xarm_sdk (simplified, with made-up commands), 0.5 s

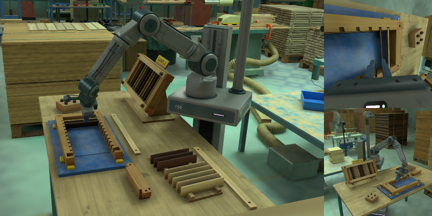R 421 -424 97, -39 -39 -83, -59 -59 55, 20. Base. Camera 1730 534 754, -86 -38 -35, -42 91 4
arm.set_servo_cartesian([421.4, -424.3, 96.8, 146.3, -0.1, -45.1])
arm.set_gripper_position(153)
base.move(0.0, 0.0, 0.0)

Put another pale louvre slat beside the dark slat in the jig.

arm.set_servo_cartesian([449.7, -299.9, 104.0, 153.8, -0.3, -43.7])
